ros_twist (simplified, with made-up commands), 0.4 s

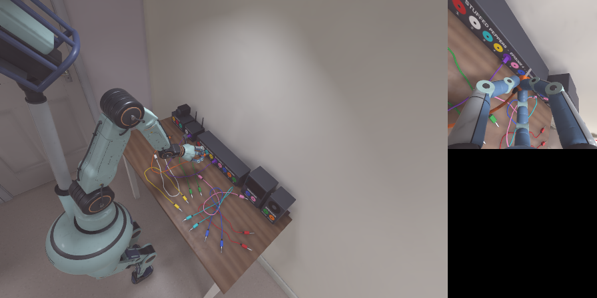R 519 -8 997, 82 -17 -54, 9 -91 41, 6, tips 0 -14 146, 4 2 142, -12 7 146. Base. Camera -31 -554 1889, 56 41 -72, 72 -67 18

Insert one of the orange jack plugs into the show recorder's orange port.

twist: {linear: {x: 0.040, y: -0.186, z: -0.135}, angular: {x: -0.03, y: -0.07, z: 0.17}}
gripper: {position: 0.000}
thumb: {thumb_x: 0.000, thumb_y: 0.000, thumb_z: 0.000}
index: {index_x: 0.003, index_y: 0.000, index_z: 0.003}
middle: {middle_x: 0.000, middle_y: 0.000, middle_z: 0.000}
cmd_vel: {linear: {x: 0.000, y: 0.000}, angular: {z: 0.000}}
